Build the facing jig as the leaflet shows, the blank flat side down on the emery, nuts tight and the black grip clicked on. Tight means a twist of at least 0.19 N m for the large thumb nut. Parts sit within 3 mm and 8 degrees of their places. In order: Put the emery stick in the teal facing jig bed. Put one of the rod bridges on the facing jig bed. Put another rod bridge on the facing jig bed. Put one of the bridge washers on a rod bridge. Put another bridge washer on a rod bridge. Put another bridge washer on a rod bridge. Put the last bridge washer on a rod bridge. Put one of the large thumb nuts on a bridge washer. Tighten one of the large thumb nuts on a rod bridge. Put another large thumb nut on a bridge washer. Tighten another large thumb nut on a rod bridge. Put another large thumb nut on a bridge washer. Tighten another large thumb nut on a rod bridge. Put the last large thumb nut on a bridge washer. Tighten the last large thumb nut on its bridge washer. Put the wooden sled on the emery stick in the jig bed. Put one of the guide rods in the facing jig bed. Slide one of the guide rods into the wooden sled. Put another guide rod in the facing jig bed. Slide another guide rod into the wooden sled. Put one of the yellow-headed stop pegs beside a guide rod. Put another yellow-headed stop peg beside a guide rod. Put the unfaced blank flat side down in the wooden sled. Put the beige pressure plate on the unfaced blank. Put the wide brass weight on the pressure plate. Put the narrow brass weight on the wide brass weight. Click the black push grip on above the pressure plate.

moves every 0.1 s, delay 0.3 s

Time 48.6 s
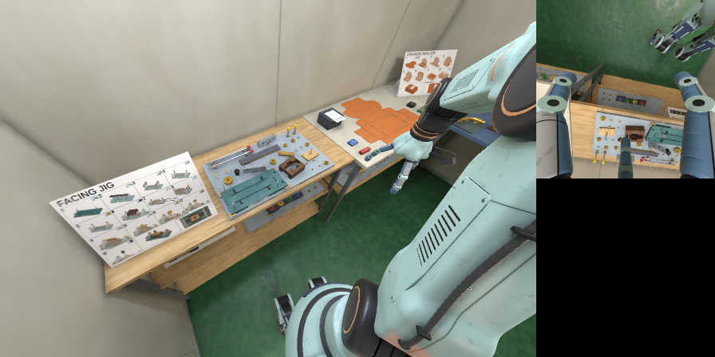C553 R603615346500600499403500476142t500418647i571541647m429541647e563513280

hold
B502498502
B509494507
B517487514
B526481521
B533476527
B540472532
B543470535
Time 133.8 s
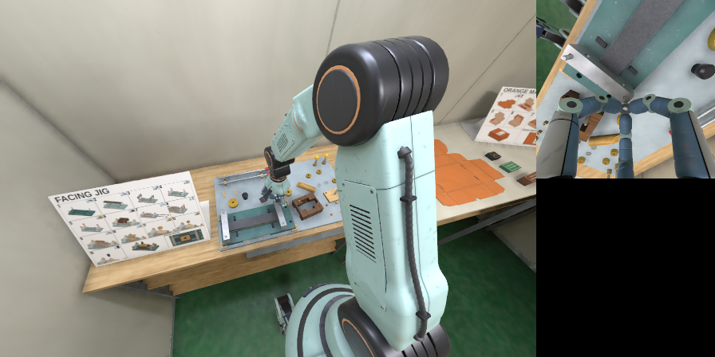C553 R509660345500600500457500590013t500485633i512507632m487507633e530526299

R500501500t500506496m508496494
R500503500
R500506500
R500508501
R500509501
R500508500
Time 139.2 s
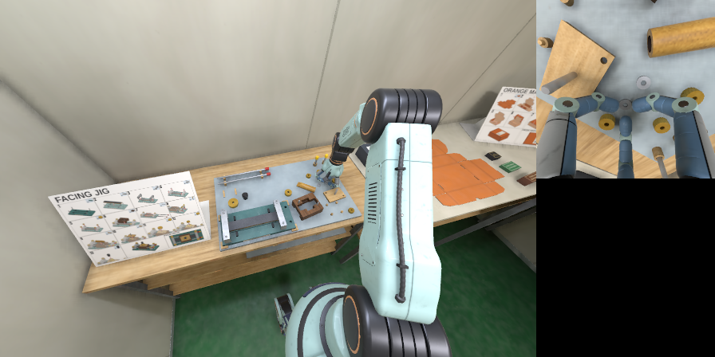C553 R572679381500600500457500590022t500481632i516509633m484510633e562552325

hold
Rt500505500i496498500m504497500
hold
hold
Rt500504500i496497500m504498500
Rt500499500i500499500m501500500
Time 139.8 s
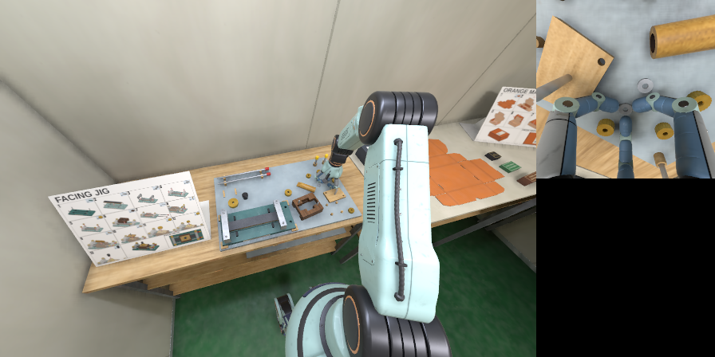C553 R572681381500600500457500590018t500484632i515509632m485509632e562552325

Rt500501499i497498498m503498498
Rt500502498i496497497m505497497
Rm504498497
R500499499
R500494499
R499486499t500503498i495498497
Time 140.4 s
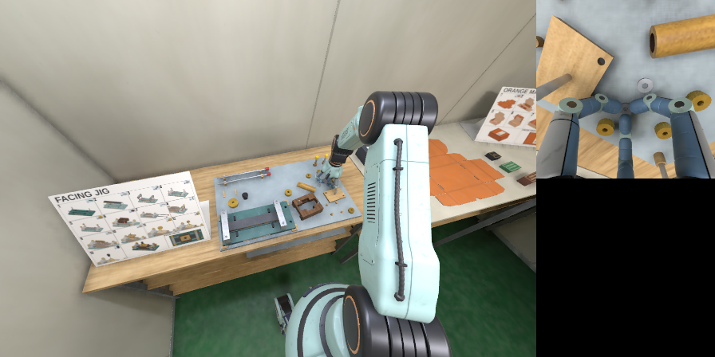C553 R572680381500600500457500590014t500485632i513507632m487507632e562552325

R496478496i494498496m505497497
R489476489
R480479479t500505497i493497495m506496496
R471483470
R465487465
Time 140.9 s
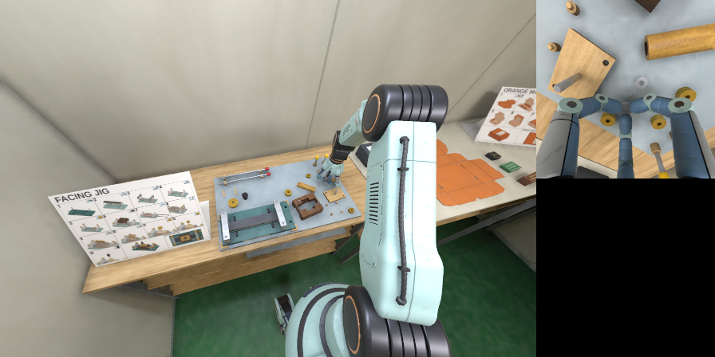C553 R570672378500600500457500590013t500485632i513507632m488507632e560545321

R463489462
R463490462
R463490461
R463491461
R462492461
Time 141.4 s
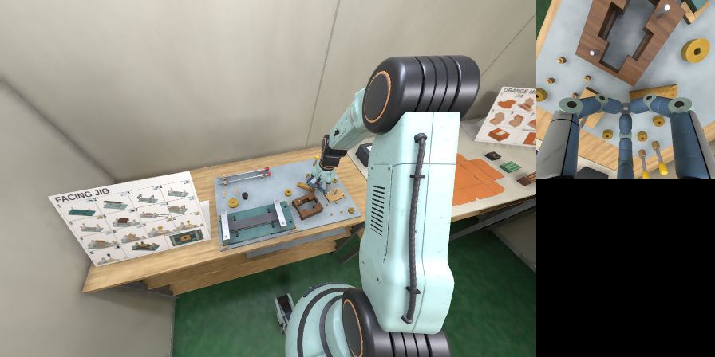C553 R552665360500600501457499590013t500486632i513507632m488507632e550531309

R462493462
R462493462
R463494462
R463496462
R466497465
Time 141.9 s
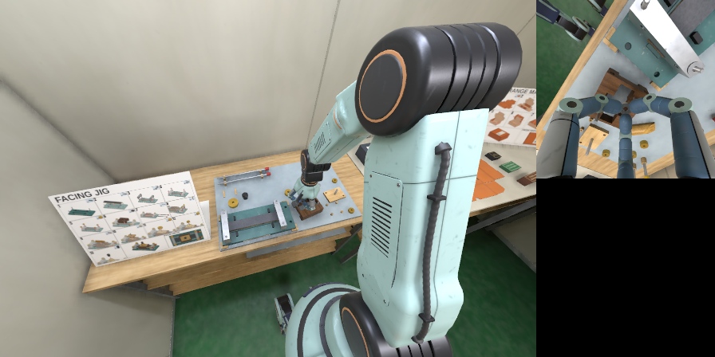C553 R532660338500600501457500590013t500486632i513507632m488507632e540522296

R473499472
R483501483
R491502492
hold
R499501499
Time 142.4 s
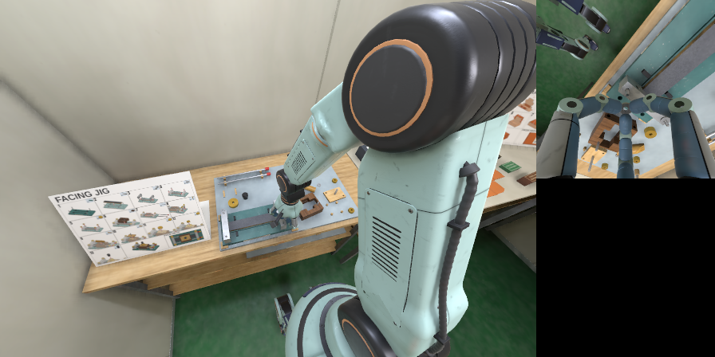C553 R516659321501600500457500590013t500486632i513507632m488507632e534518288

hold
hold
hold
hold
Rm505495496
hold
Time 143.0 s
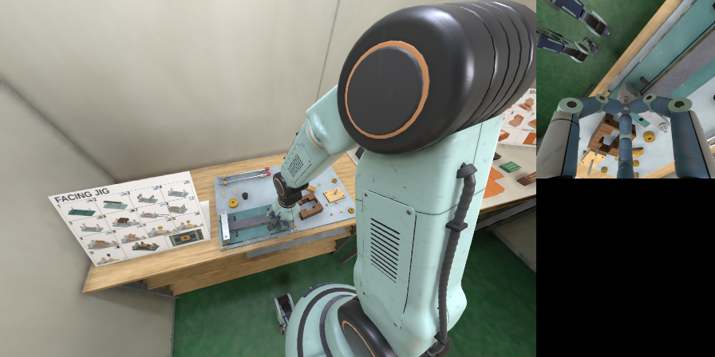C553 R516660321500600500457500590013t500486632i513507632m488507632e533518288

hold
R500501500
R500503501
R500506501
R501508501
R501509501
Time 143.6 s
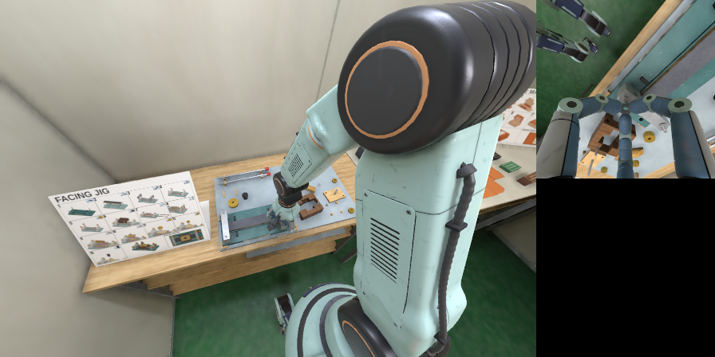C553 R516660321500600500457500590013t500485632i513507632m487507632e533519289

R500509500
R500508500
R500508500
R500506500
R500505500
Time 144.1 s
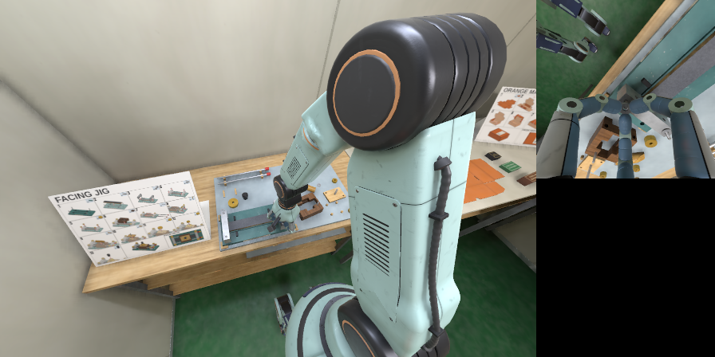C553 R516664321500600500457500590013t500485632i513507632m487507632e531521293

hold
hold
hold
Rt500504497i494498497m504497497
Rt500501499i498499499m502499499
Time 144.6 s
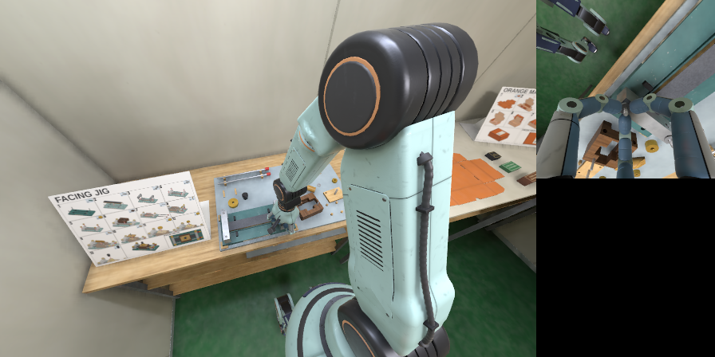C553 R516667321500600500457500590013t500486632i513507632m487506632e530523295

Rt500499500i501501500m499501500
Rt500497500i503502500m497502500
Rt500497500
Rt500497500i502501500
R500499500
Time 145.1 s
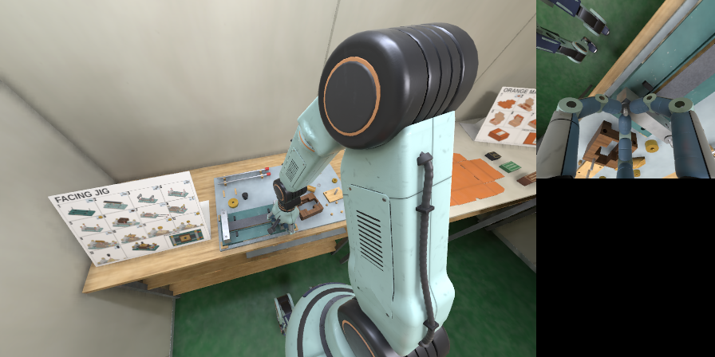C553 R516667321500600500457500590015t500485632i514508632m486507632e530523295

R500495500
R501491501m500501500
R504485505500501500500t500500501
R509482511500503500500i501500501
R518487522500506500500
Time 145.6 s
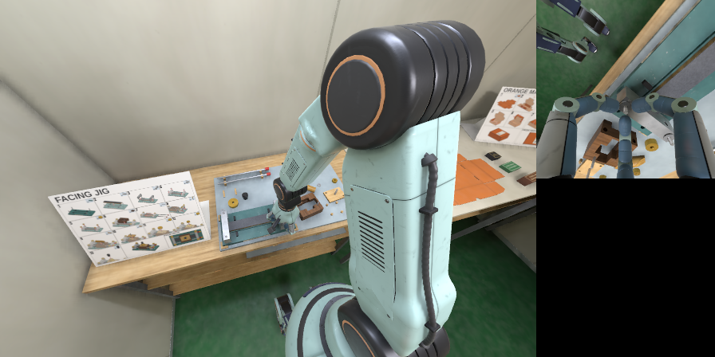C553 R516664322500600500457500590020t500482632i515509632m484509632e531521293

R527496532500508500500
R533502539500510500500
R535505541500510499500
R536506542500510499500
R536507541500511499500
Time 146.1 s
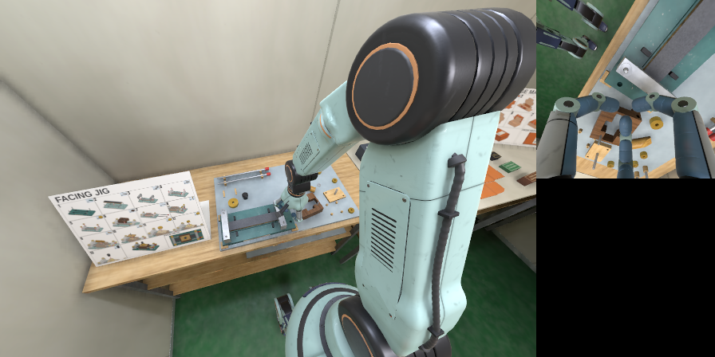C553 R529660337499600500470500595021t500482633i516509633m484509632e538521295

R536509541501511499500
R536511541501510499500
R535512541501510500500
R534513541501511500500
R532516538501510499500
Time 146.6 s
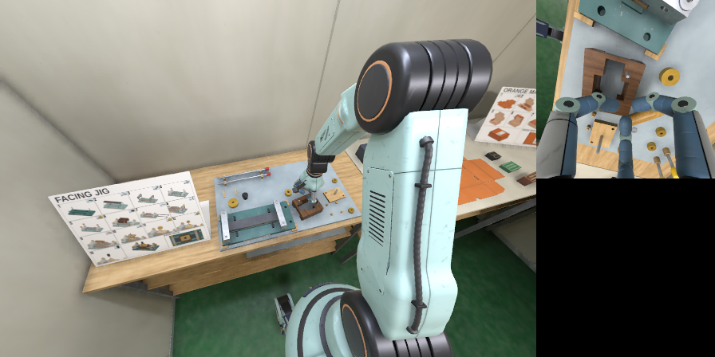C553 R548665359500600499489501599021t500482633i516509633m484509632e547530308

R528518533501508499500
R518515522501505500500
R510512511501503500500
R504507504
hold
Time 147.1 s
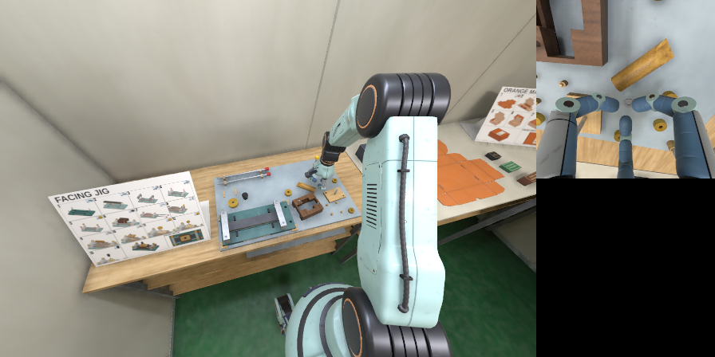C553 R561673375499600499503501600021t500482633i516509633m484509632e555544320

R500500500
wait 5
R500503500
R500506500
R500511500
R500514501
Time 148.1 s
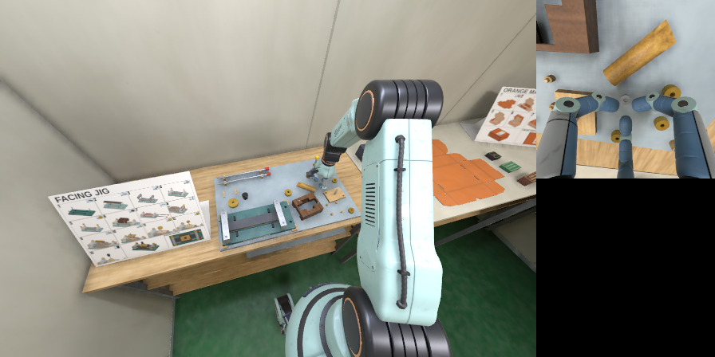C553 R563674377500600500504500600021t500482633i516509633m484509632e556545321

R500512501
R500508500
R500504500
hold
hold
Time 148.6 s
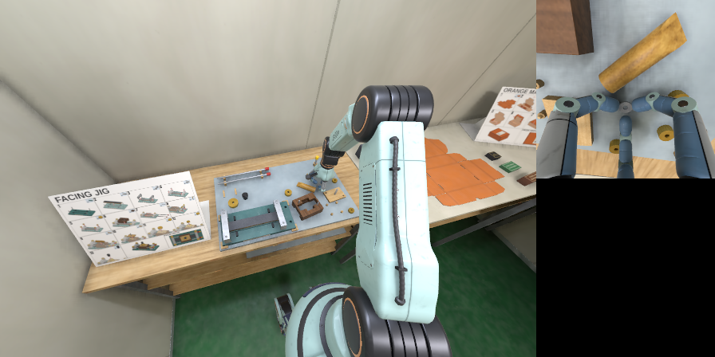C553 R562680377500600500504500600021t500482633i516509633m484509632e556549324

Rt500505500i496498500m504498500
hold
Ri496498500m504498500
Rt500504500i496498500m504497500
Rt500499500i496498500m499500500
Rt500500499i498499499m501499499
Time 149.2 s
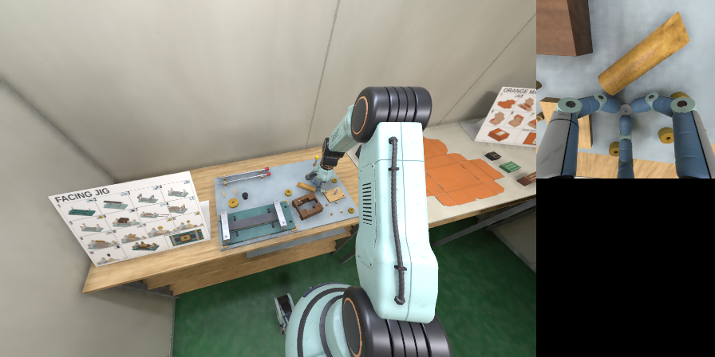C553 R562681377500600500504500600015t500486632i514508632m487508632e556549324

Rt500502498i496498497m504497497
Rt500503498
R501499500
R500495500
R498487499i496498497m505498497
R495478498t500504498i495497497m506497496
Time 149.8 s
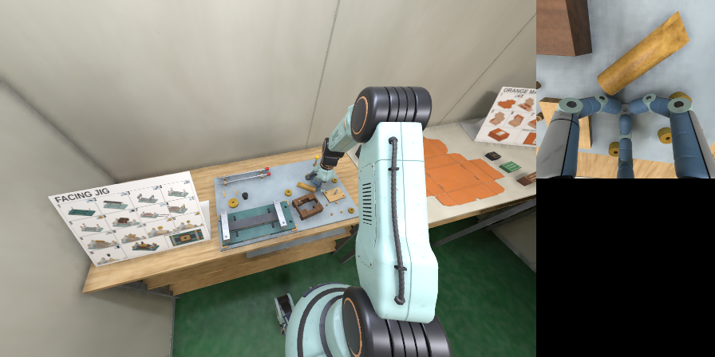C553 R562680377500600500504500600013t500486632i512507632m487507632e556549324

R487475494i494497496
R474477489t500505497m507496495
R462482485i494496495
R455486482
R452489480i494496496
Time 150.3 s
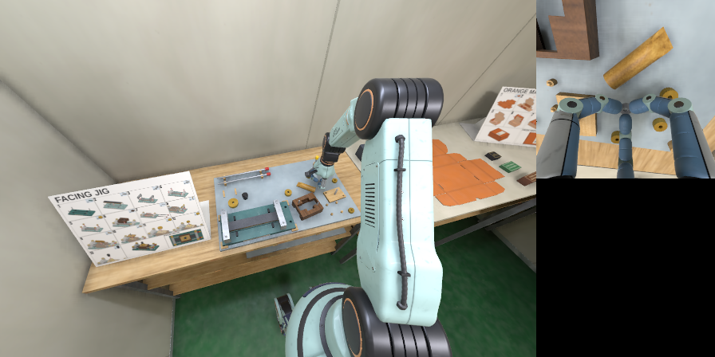C553 R556670374500600501504499600013t500486632i512507632m487507632e552541318

R451489479
R451489479
R451490480
R452491480
R451490480
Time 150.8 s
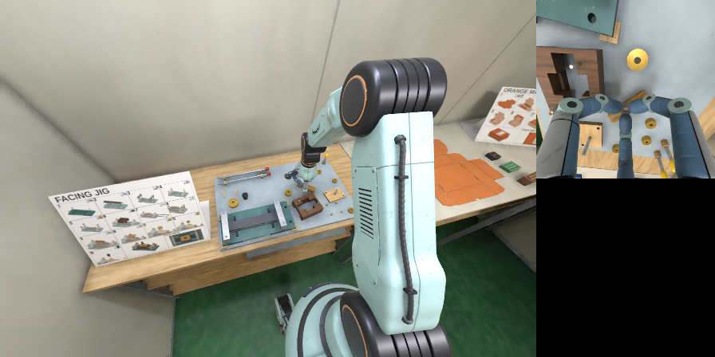C553 R531663363500600501504499600013t500486632i512507632m487507632e540533309

R451491480
R451495479
R450497479
R451499480
R451500480
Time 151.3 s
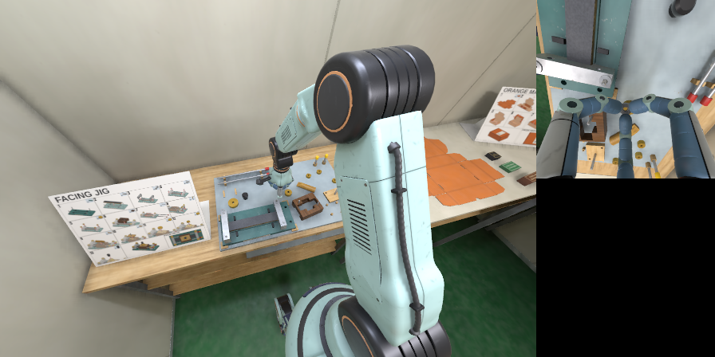C553 R504659352501600501504499600013t500486632i512507632m487507632e528529302

R451500479499500501500
R451500479
R451501480
R452501480
R455501481
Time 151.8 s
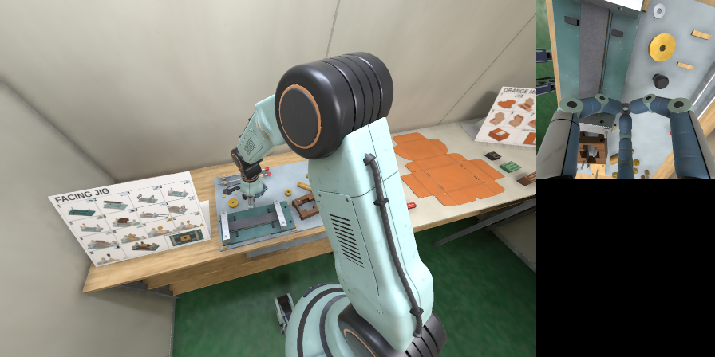C553 R477658341501600500504500600013t500486632i512507632m487507632e515531297

R464501485
R478502490
R489502496
R496501499
hold
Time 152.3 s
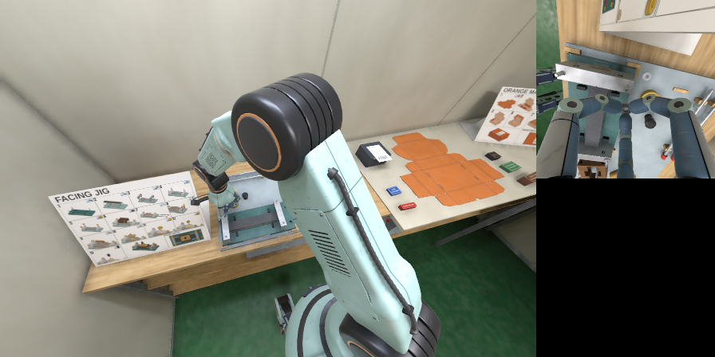C553 R457659332501600500504500600013t500486632i512507632m487507632e505535294

hold
hold
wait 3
R500502499
R500504499
R499506500
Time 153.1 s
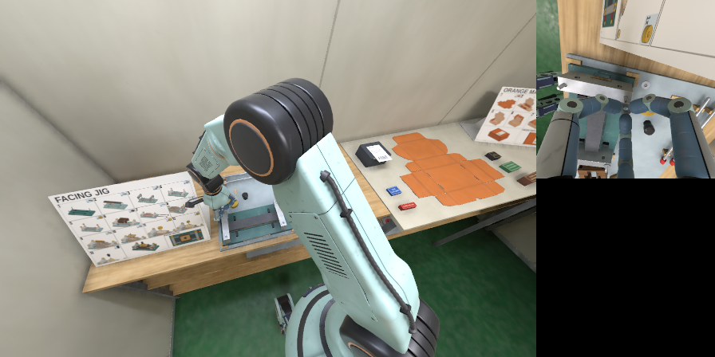C553 R455659331500600500504500600013t500486632i512507632m487507632e504535294

R499508500
R500509500
R500509500
R500508500i495495496m508496495
R500508500
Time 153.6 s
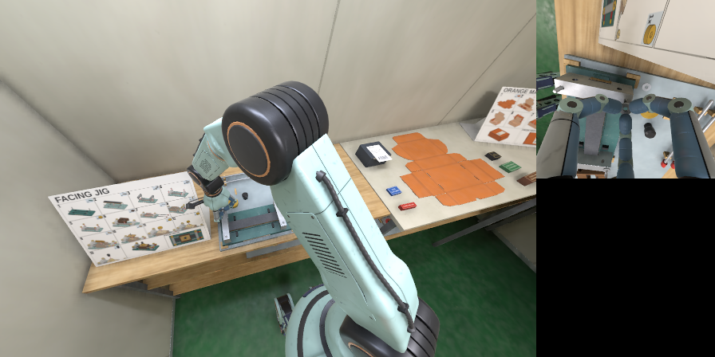C553 R455663331500600500504500600013t500486632i512507632m487507632e502537295

R500506500
R500504500
R500502500
hold
hold
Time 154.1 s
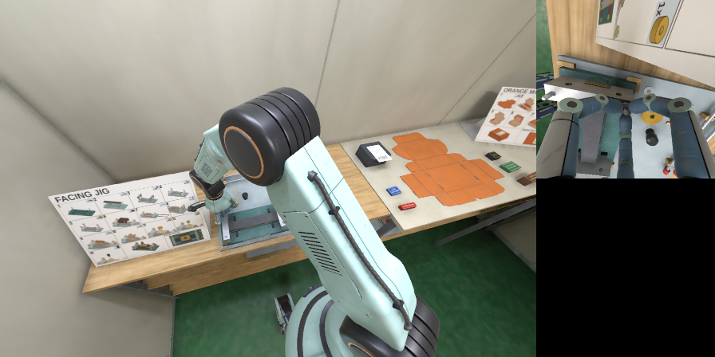C553 R455666331500600500504500600013t500486632i513507632m487507632e501539296

Rt500504498i496496497m506497496
Rt500501499i499499499m502499499
Rt500499500i501501500m499501500
Rt500497500i503502500m497502500
Rt500496500
hold
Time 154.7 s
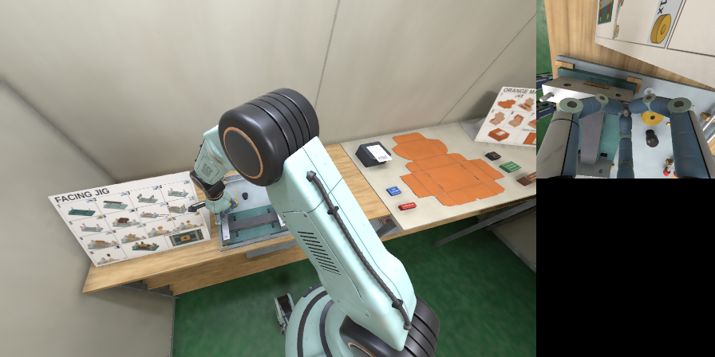C553 R455667331500600500504500600013t500485632i513507632m488507632e501539296

hold
Ri501501500m499500500
hold
R500496500
R500492501
R501487502500496500500
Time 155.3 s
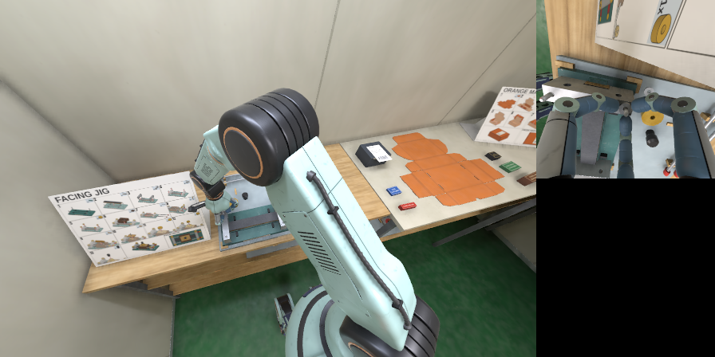C553 R455667331500600500504500600021t500482632i516509632m484509632e501539296

R502485505500490500500
R503487509500480500500
R503492513500472500500
R502497514500466500500
R501502513500464499500
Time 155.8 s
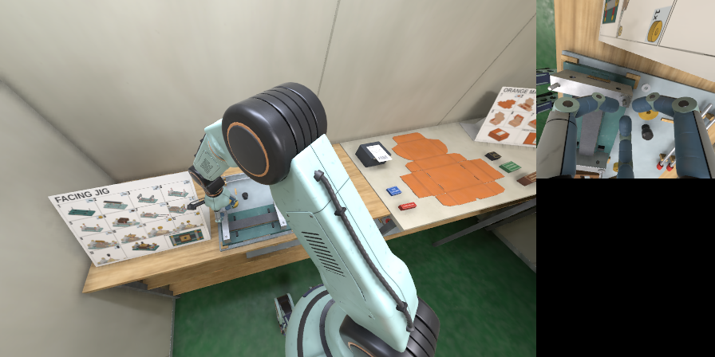C553 R456661333500600500493500600021t500482632i516509632m484509632e504536295

R499504513500463500500
R498507512500462500500
R497510511501463500500
R495515509501464500500
R492520506500470500500
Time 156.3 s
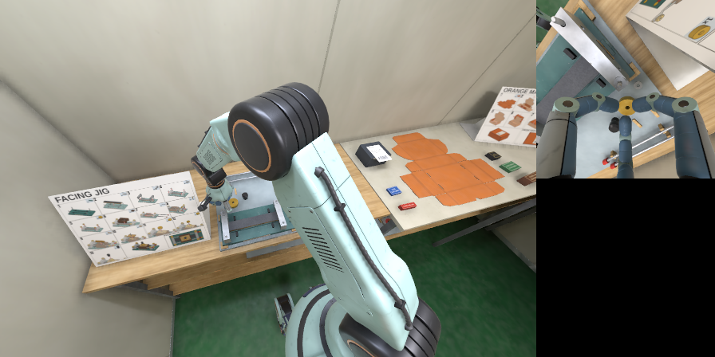C553 R456661340500600499434500575021t500482632i516509632m484509632e504539299

R490522503500477500500
R490520498501487500500
R491517495501495500500
R494511495
R497506498
